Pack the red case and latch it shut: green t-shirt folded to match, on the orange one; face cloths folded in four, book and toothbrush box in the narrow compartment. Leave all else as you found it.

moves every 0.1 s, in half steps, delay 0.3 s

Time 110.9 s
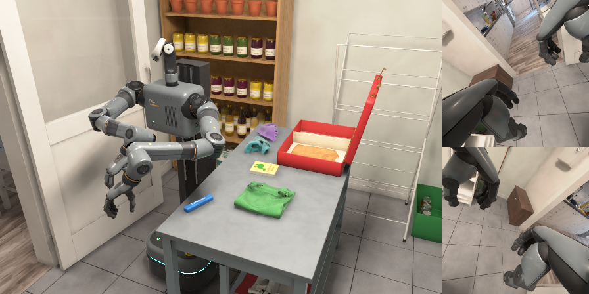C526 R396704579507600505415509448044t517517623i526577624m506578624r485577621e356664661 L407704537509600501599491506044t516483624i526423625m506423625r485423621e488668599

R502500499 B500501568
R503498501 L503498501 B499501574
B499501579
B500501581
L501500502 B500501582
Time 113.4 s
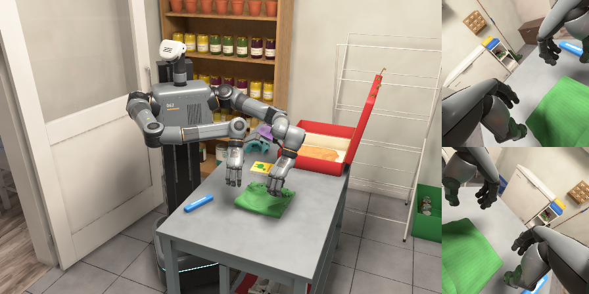C526 R513705590502600509482509402044t517517623i526577624m506578624r485577621e425663615 L552705571506600507562490578044t516483624i526423625m506423625r485423621e560668671

R503532493503500498500t501509499i500495499m500497499r500498500e501508502 L502532496502500496500t500498500m500502500r500502500
R504532495503500498500t500501500i500499500m500499500 L501532494503500498500t500496500i500502500
R503532493504500500500t500505500i500497500m500498500r500498500 L500534496503500498500t500499500m500502500r500502499
R503534493504500500500t500496501i500501501m500499501 L500532496t500496500i500502500
R503534493t500501500i500499500m500500501r500498500 L500532496502500496500t500500499m500502500r500502500
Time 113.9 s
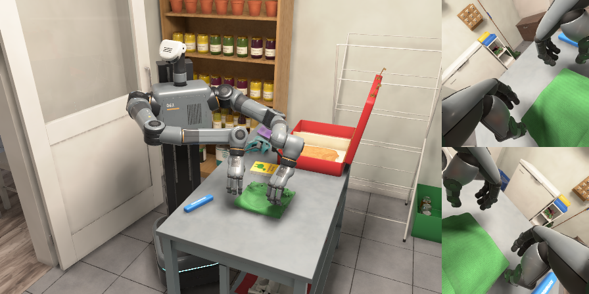C526 R514714588502599512482513402036t517522623i526574624m506575624r485575621e425661615 L552713569508599510562487577038t517480624i526425625m506425625r485425621e558671669

R503532493503500498500t500498500m500499500 L501532494t500501500i500501500
R503528493t500499500 L501530494503500498500t500501500
R501518494503500501500 L499520498
Rm500499500
hold
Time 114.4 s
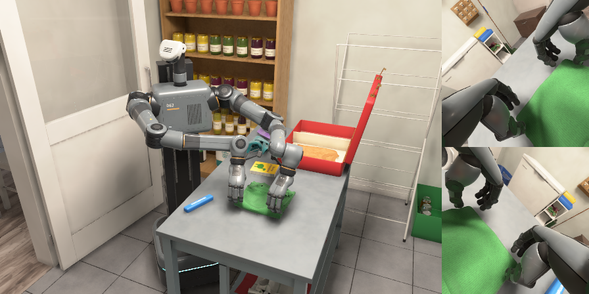C526 R515723587503599516482516403033t517523623i526572624m506574625r485573621e427666616 L552722568511599513562484577034t517478623i526428625m506428625r485428621e556673667

hold
R500500500
hold
hold
hold
